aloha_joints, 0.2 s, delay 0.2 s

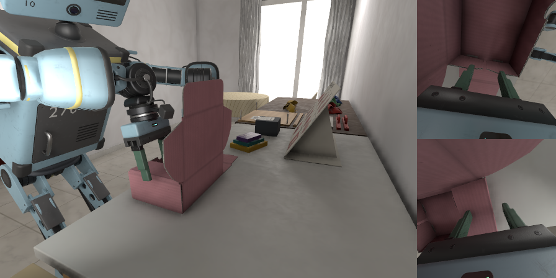R joints 121 31 -94 105 79 -83 76, 526 -110 97, 21 0 -98, -2 -100 0, 68. L joints 112 30 -85 97 85 -93 -25, 518 121 85, 0 0 -100, -100 4 0, 54. Torso joints 383. Base. Camera 865 -516 331, -43 85 -30, 90 45 0
[1.955, 0.522, -1.475, 1.695, 1.476, -1.619, -0.445, 0.49, 2.104, 0.535, -1.649, 1.830, 1.372, -1.451, 1.330, 0.62, 0.383, 0.000, 0.000, 0.000]

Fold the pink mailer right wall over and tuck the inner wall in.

[1.941, 0.522, -1.487, 1.689, 1.466, -1.610, -0.453, 0.50, 2.084, 0.519, -1.741, 1.959, 1.038, -1.378, 1.539, 0.33, 0.382, 0.000, 0.000, 0.000]
